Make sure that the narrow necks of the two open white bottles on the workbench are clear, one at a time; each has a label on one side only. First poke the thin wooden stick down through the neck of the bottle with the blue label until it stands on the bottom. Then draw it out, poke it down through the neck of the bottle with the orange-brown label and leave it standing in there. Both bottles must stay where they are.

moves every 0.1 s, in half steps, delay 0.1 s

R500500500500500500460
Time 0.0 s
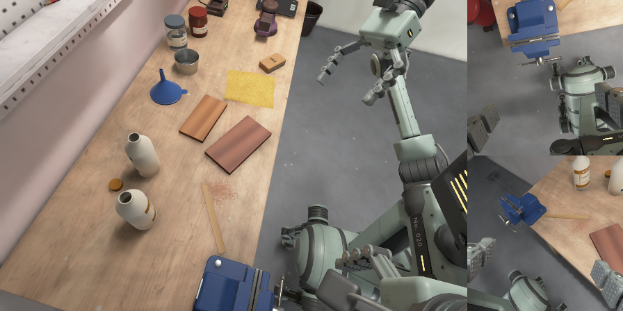C560 R562583342452568445465543583116e630610406 L540583245500600500523500597116e598562197

R487508495500502498460
R465520491499506494460
R450532485499512487500
R443536482498520481500
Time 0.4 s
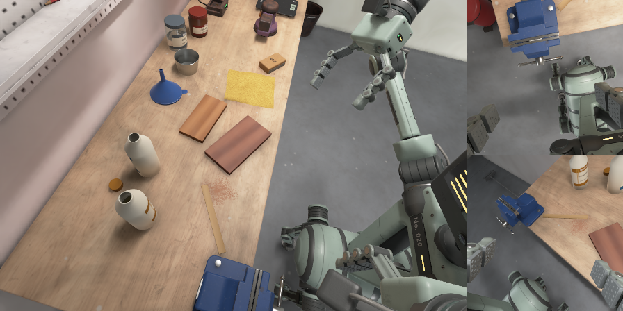C560 R557586340453570446470544584116e628610406 L541583245500600500523500597116e598562197

R443536482499526475460
R444536484499528473460
R446536485497528475460
R446538485497526475460
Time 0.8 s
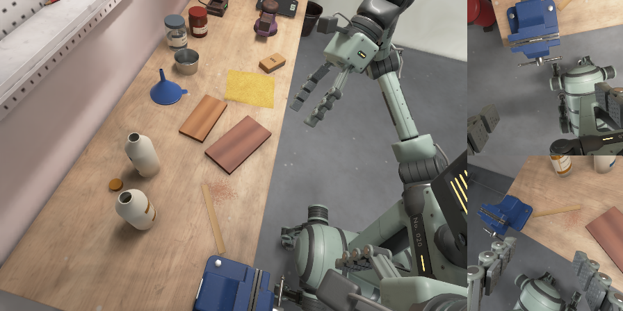C560 R544594336457578454496549587068e620607401 L540583245500600500523500597116e598562197

R446540485499526475474
R446540485499528475500
R446542485497528475500
R446544485497526475500
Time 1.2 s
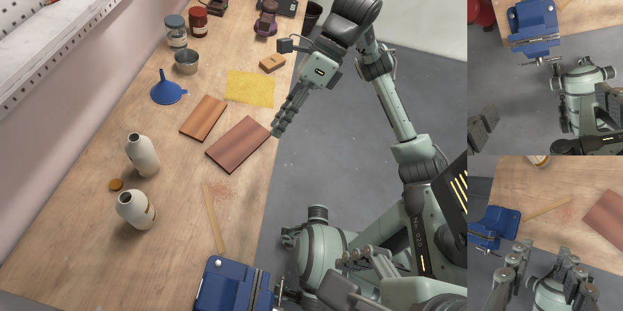C560 R532603333465585461523548584035e610603395 L540583245500600500523500597116e598562197

R448544485499526475500
R450544485499528475500e459488461
R450546485497528475500
R452546484497526475500
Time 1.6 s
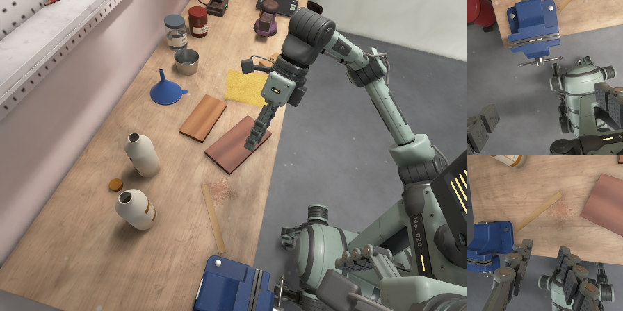C560 R520613329476591466550542576035e600602386 L541583245500600500523500597116e598562197

R454550486499526473500
R454550486499528475500
R456550485499528475500
R460552487499526475500
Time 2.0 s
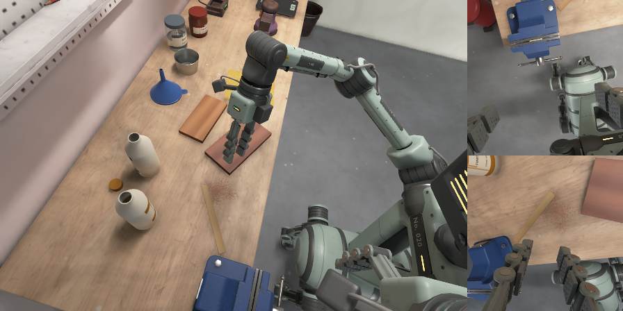C560 R510624326488594468572530563035e590602376 L540583245500600500523500597116e598562197

R462552488499526475500
R464552488497526475500
R468554487497526475500
R470556489499528475500
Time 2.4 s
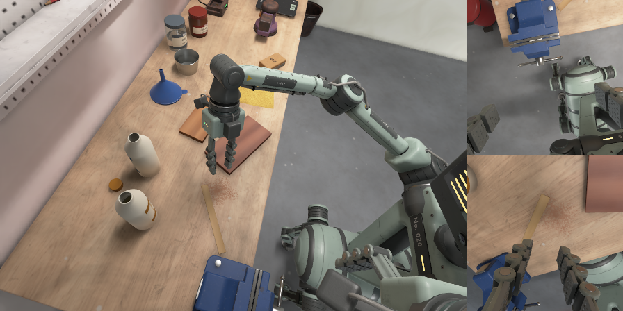C560 R502635323501595468588515546035e580606364 L540583245500600500523500597116e598562197

R470566489501524478500
R470580488499518484500
R474582488500512492500
R483572492
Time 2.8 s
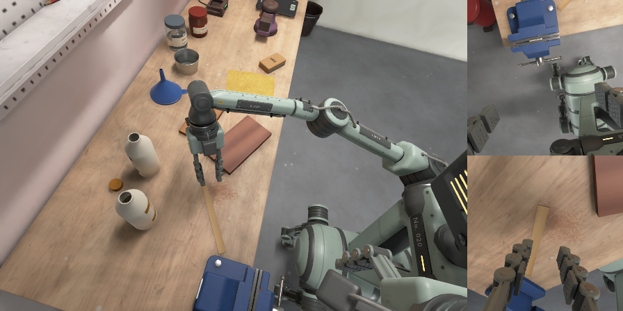C560 R495652321511593466595500531035e571615351 L540583245500600500523500597116e598562197

R493554496500500500500
R496540499
R498524500
R500508500
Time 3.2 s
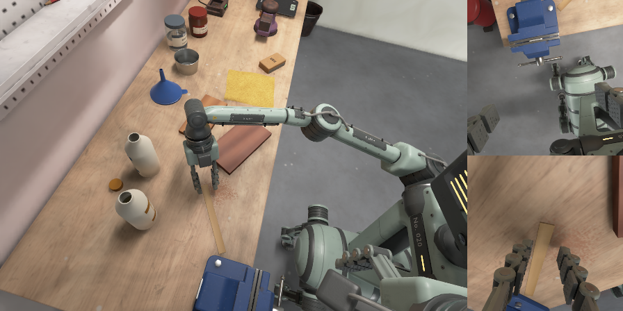C560 R493663320511593466595500530035e570621351 L540583245500600500523500597116e598562197

hold
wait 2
R500502502
R497504504
R495508503
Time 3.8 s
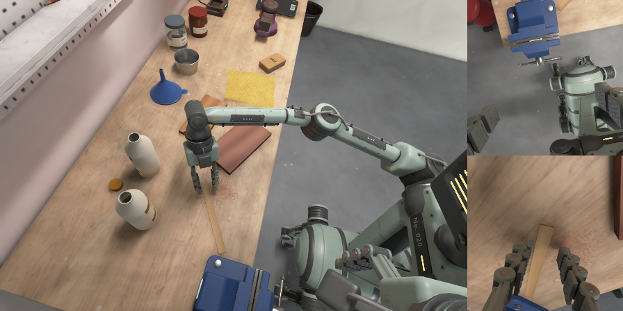C560 R493663320511593466595500530035e570622352 L540583245500600500523500597116e598562197

R495508503
R495508505
R495506505
R497508504
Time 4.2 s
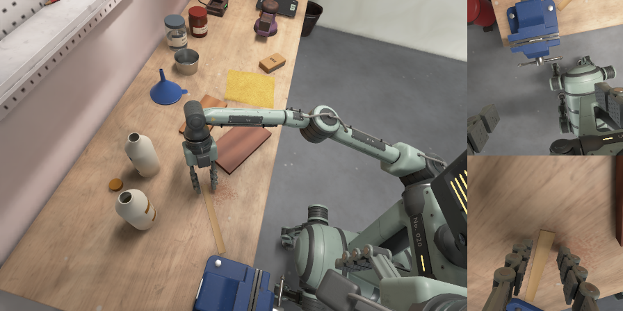C560 R492665321511593466595500530035e569623351 L540583245500600500523500597116e598562197

R498510502
R500512500
R500510500
R500510502
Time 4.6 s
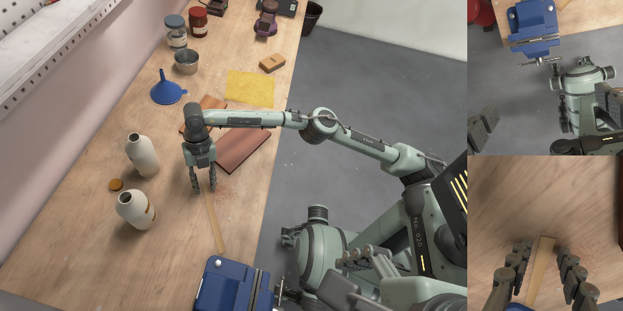C560 R492667321511593466595500530035e569624351 L540583245500600500523500597116e598562197

R500512500
R500500500
hold
hold
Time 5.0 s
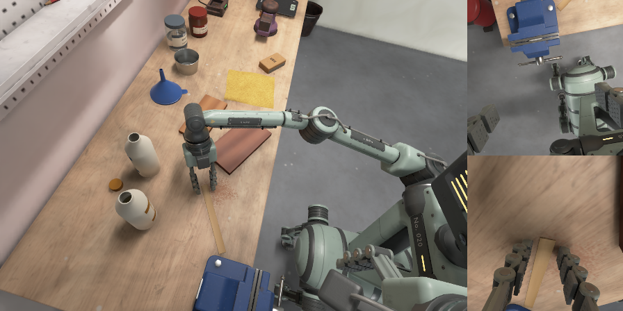C560 R492668321511593466595500530035e569624351 L541583245500600500523500597116e598562197

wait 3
R500500500500500500490
R500500500500500500465
hold
hold
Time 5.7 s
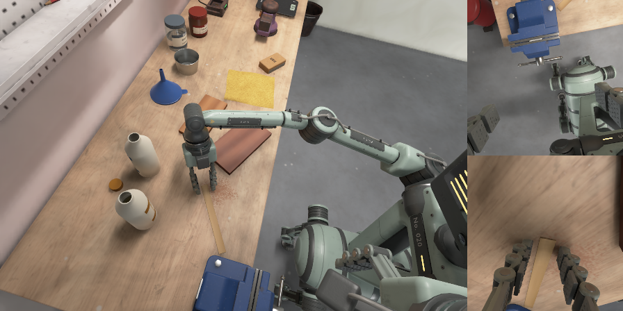C560 R492668321511593466595500530034e569624351 L540583245500600500523500597116e598562197

hold
hold
hold
hold
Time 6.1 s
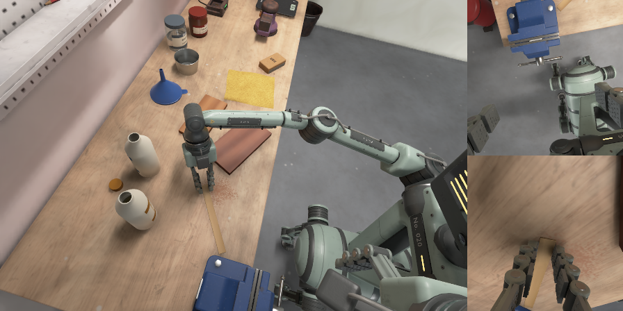C560 R492668321511593466595500530020e569624351 L540583245500600500523500597116e598562197

hold
R502486500
R506466501
R510440500502500502500
R510420502505498507500
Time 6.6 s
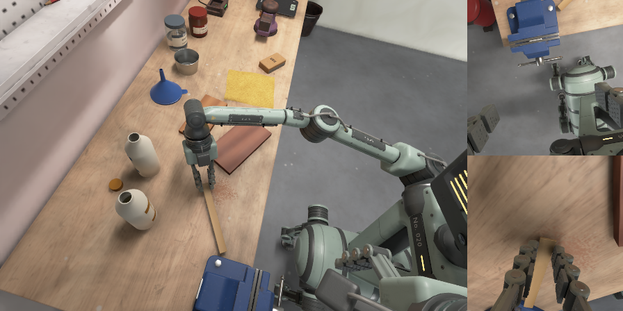C560 R493663321511593466595500530020e569622351 L540583245500600500523500597116e598562197

R507406506509494514500
R504400509512490519500
R502398511513488523500
R499398512515490526500
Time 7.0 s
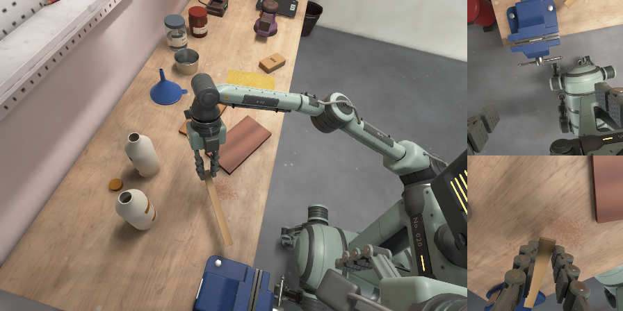C560 R494641323501596473593509536020e573611352 L540583245500600500523500597116e598562197

R498400518515490528500
R498400520517488528500
R497402522517488528500
R497406524516488530500
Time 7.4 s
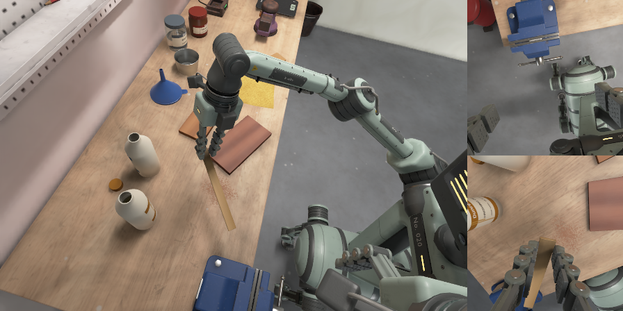C560 R494619327482597485586523546020e579598352 L540583245500600500523500597116e598562197

R494414527516488530500
R490420527516488530500
R486426526519488528500
R480432528519488528500
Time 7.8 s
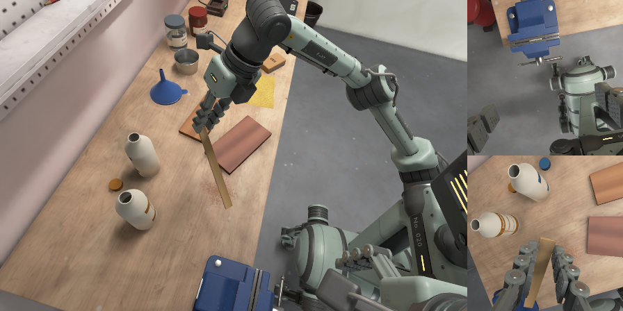C560 R492600333461592494574535557020e586589353 L540583245500600500523500597116e598562197

R471438529516488530500
R465446529516486530500
R459452528518486530500
R455458527518488530500
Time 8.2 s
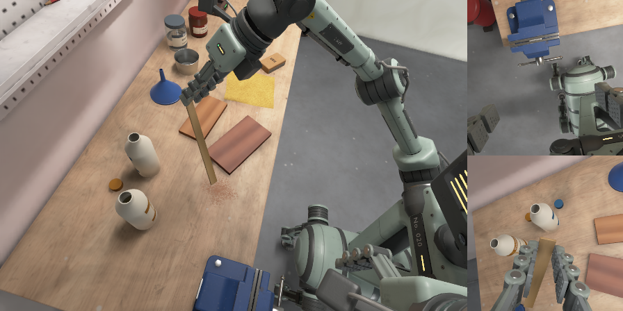C560 R486586339442581501559541569020e589585354 L541583245500600500523500597116e598562197

R449466528516488530500
R443472529516488530500
R437478528516488530500
R435484525518488532500
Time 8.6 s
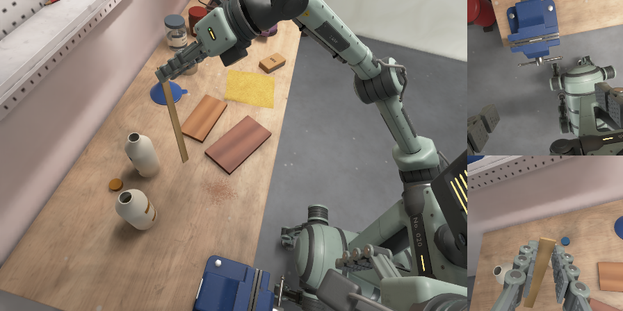C560 R476580345427568504545543578020e589586356 L541583245500600500523500597116e598562197

R435488525518488532500
R437494526516488530500
R444500521515488528500
R455504517515490528500
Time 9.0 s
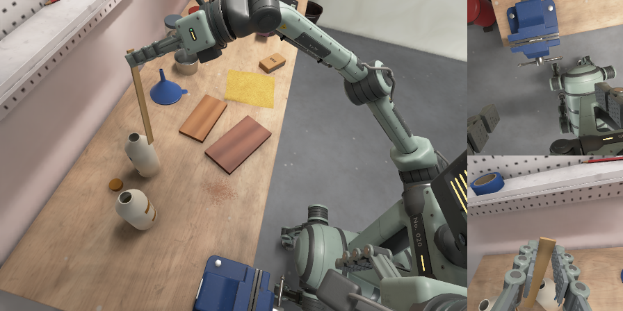C560 R460577351412547505525539588020e587591359 L540583245500600500523500597116e598562197

R469508512512492521500
R482514508506494511500
R491512504
R498506502500498502500
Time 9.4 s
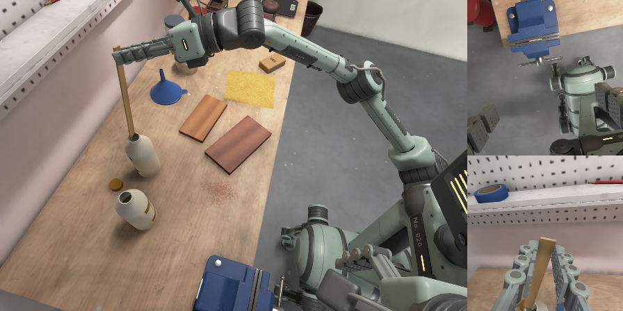C560 R454579353406534503515535592020e586596365 L540583245500600500523500597116e598562197

hold
hold
R502512500500502500500
R502522502
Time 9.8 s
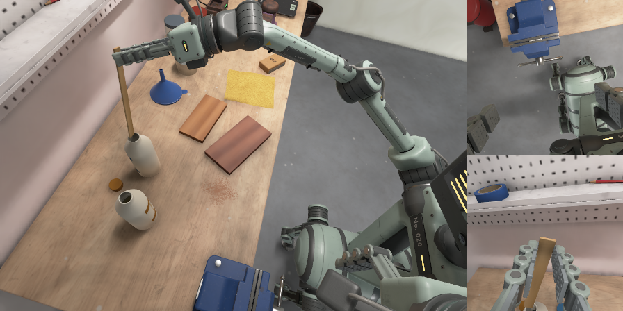C560 R454579353406534502515536592020e586597366 L540583245500600500523500597116e598562197

R501516504502500500500
R500506498506498499500
R497498475517500495500
R492496451530502494500e488474450
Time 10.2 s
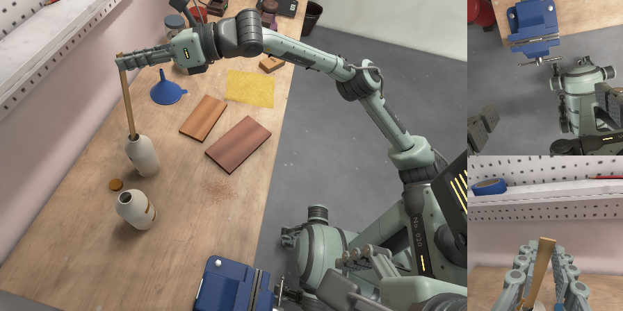C560 R454582353406534503515532594020e587598368 L541583245500600500523500597116e598562197

R489502436536502495500e488474442
R490514439536500495500
R492532451529500496500
R493550466519500496500
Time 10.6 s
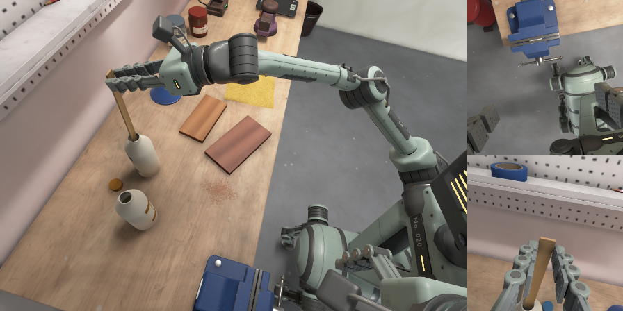C560 R452584340407535513516506598020e585593357 L540583245500600500523500597116e598563197

R495574483511500498500
R499592496
R500602500
R500602500498498498500
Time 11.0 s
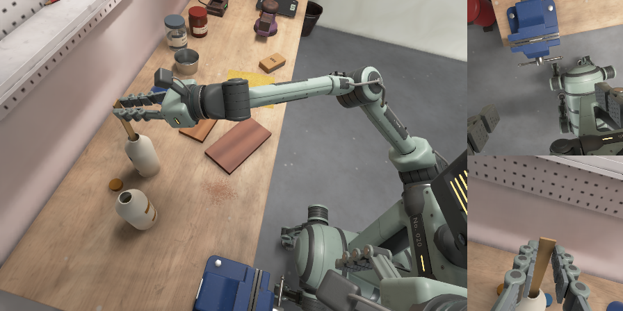C560 R451601337408535516517499599020e584595360 L540583245500600500523500597116e598562197

R500592498
R502576500
R502554500
R500534500e499506504
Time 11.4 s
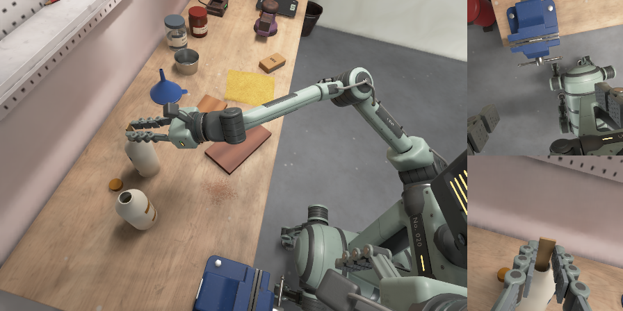C560 R451620337408536515516499599020e584601366 L540583245500600500523500597116e598562197

R500516500
hold
hold
R498482500
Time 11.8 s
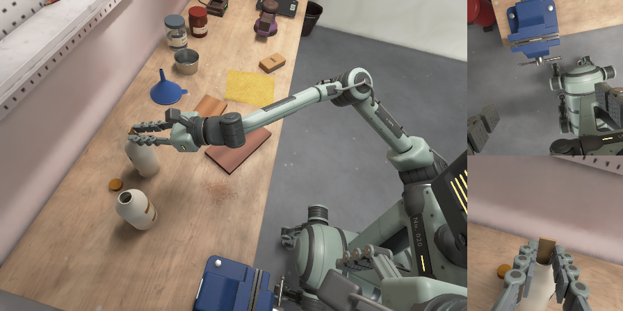C560 R452623337408535515516499599020e584602366 L541583245500600500523500597116e598562197

R500458500
R500426498
R500408500
R500402500
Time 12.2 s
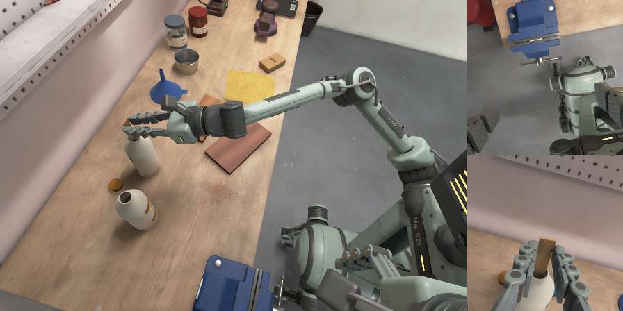C560 R451611336408536515516499599020e584600364 L541583245500600500523500597116e598563197

R500404500
R500402500
R500402500
R500404500
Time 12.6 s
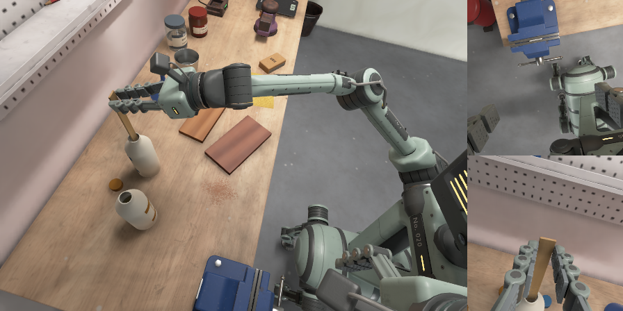C560 R451590337408537515516499599020e583595357 L541583245500600500523500597116e598562197

R501410496500500502500
R504432480491498504500
R508454461483496505500
R512478443474492505500
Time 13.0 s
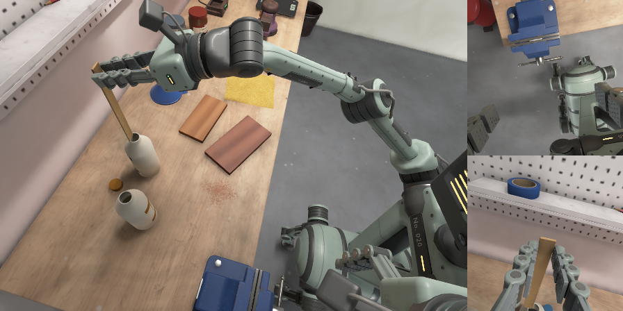C560 R452574334408536513515503599020e582591345 L541583245500600500523500597116e598562197

R513498429469490504500
R512518435467490503500
R510532443469490504500e507504544
R506538460479492502500e509504537
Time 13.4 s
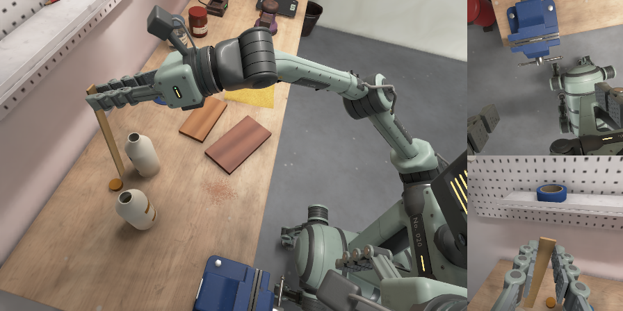C560 R455573319406534497507528596020e583590347 L540583245500600500523500597116e598562197

R503534476490494500500
R502520488
R501506496498500500500
R500500502
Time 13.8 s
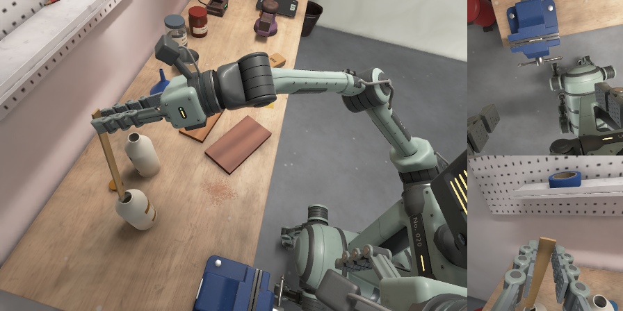C560 R456579314406533491504535594020e584591353 L540583245500600500523500597116e598562197

hold
R500502500
R500512500
R500522502
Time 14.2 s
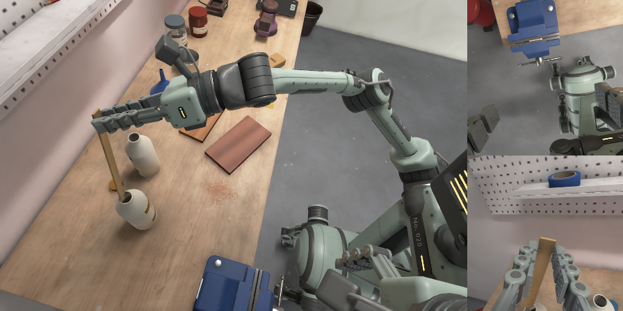C560 R456579314406533491504535593020e584592353 L540583245500600500523500597116e598562197

R499518504502498498500
R500506498504498499500
R499498473516500499500
R499498449531500498500
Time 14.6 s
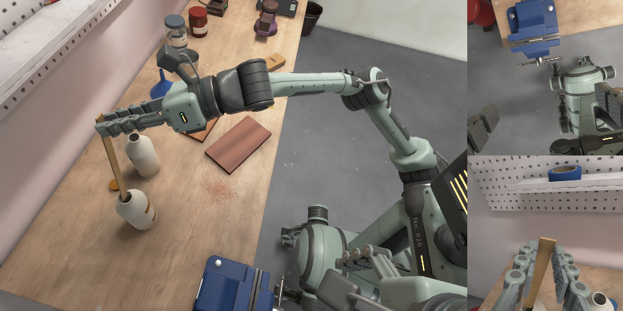C560 R456582314406534492503533594020e584592355 L541583245500600500523500597116e598562197

R497504436537502498500
R498512440537502500500
R498530451529500500500
R497550465520500500500
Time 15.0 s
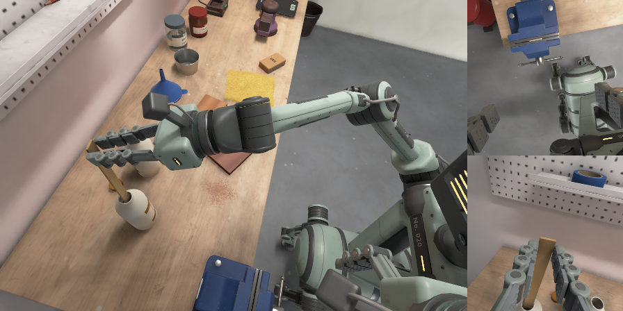C560 R455584301407536502504506600020e582590341 L541583245500600500523500597116e598562197

R498574481
R499590494502498498500
R502600502
R502602500
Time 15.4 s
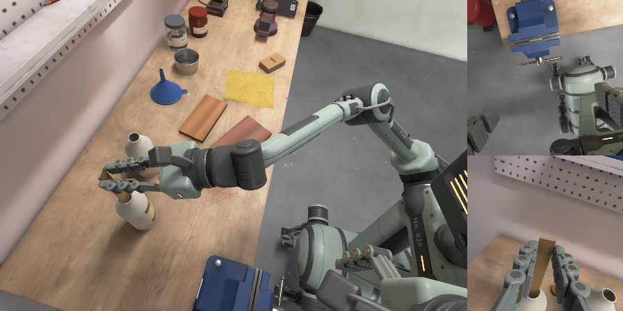C560 R455601297407536504504499600020e581592342 L540583245500600500523500597116e598562197

R500592500e492516517
R500576500
R502552500
R500532500
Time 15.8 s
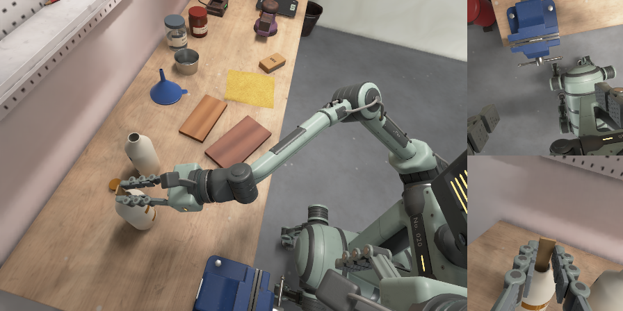C560 R455619297407536504504499600020e579596347 L540583245500600500523500597116e598562197

R500514500
R500504500
hold
hold
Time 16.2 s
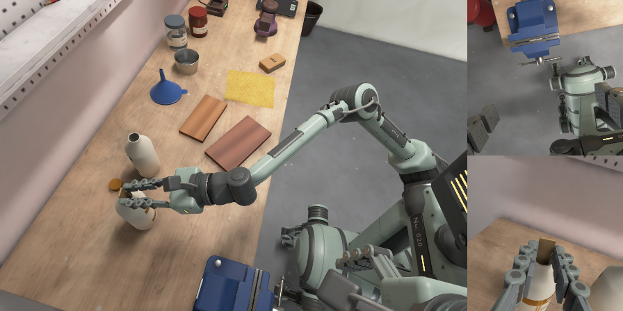C560 R455623297407536504504500600020e579597348 L541583245500600500523500597116e598562197

R500502500500500500518
hold
hold
hold
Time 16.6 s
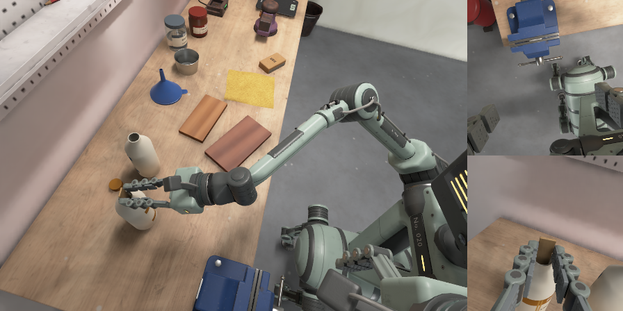C560 R455623297407536503504500600020e579597348 L541583245500600500523500597116e598562197

hold
hold
R502498500500500500508
R513494499
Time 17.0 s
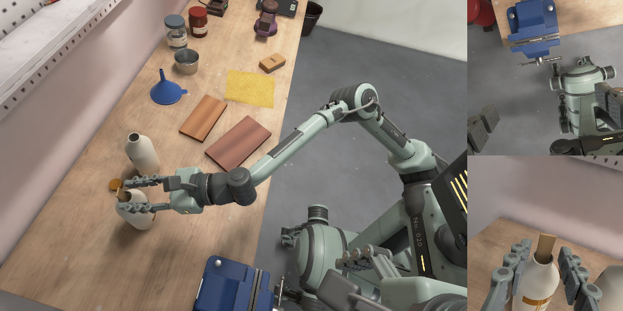C560 R455623297407536504504500600040e579597348 L541583245500600500523500597116e598562197

R529486498500500500515
R547476498
R562468499500502500518e534462523
R564462497e539460520
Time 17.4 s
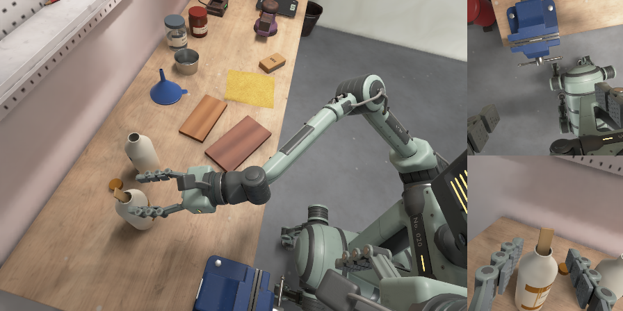C560 R463619297407536504504500600060e582594351 L540583245500600500523500597116e598562197

R558462498500500498518e537466520
R545472499
R531480498
R515490499
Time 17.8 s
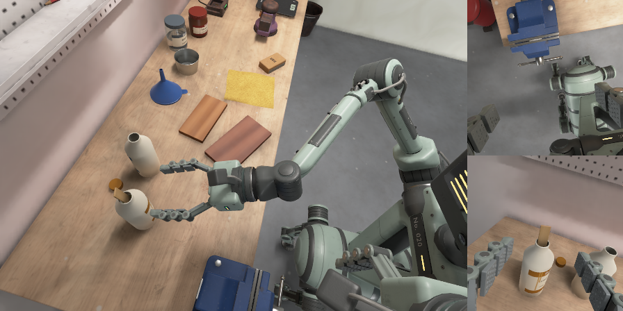C560 R475612296407536504504500600082e589586356 L541583245500600500523500597116e598562197

R504496499
hold
hold
hold
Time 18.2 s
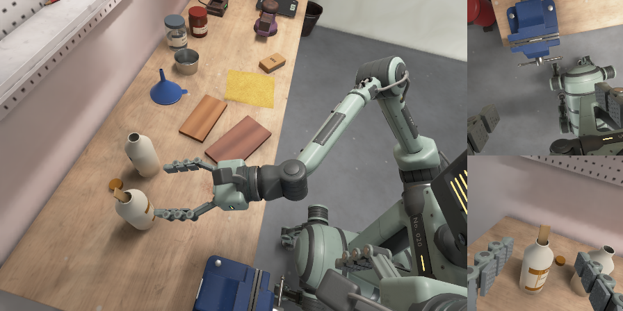C560 R476611296407536504504499600082e591585356 L540583245500600500523500597116e598562197

hold
hold
hold
hold
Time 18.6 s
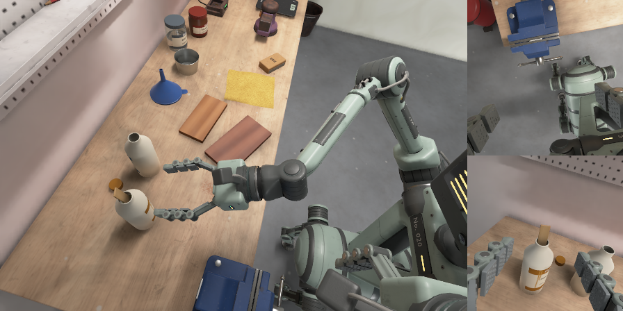C560 R476611296407536504504499600082e591585356 L540583245500600500523500597116e598562197

hold
hold
hold
hold
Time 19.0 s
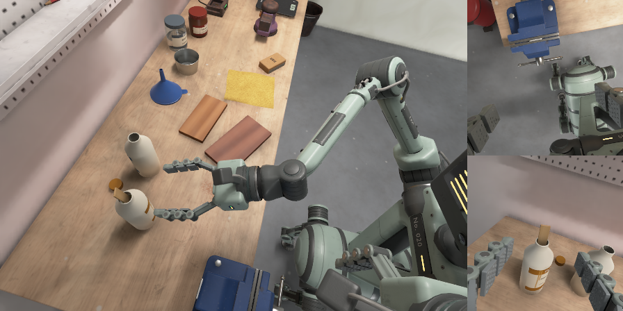C560 R476611296407536504504499600082e590585356 L540583245500600500523500597116e598562197

hold
hold
hold
hold
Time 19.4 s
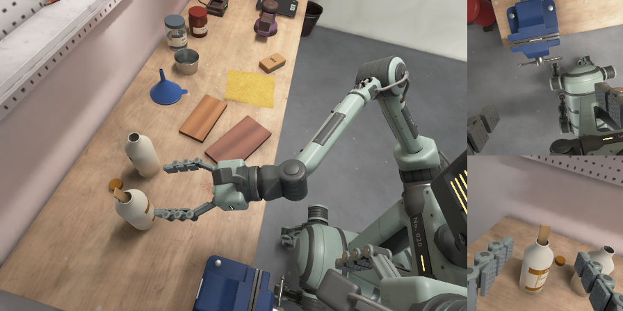C560 R476611296407536504504499600082e590585356 L540583245500600500523500597116e598562197

done
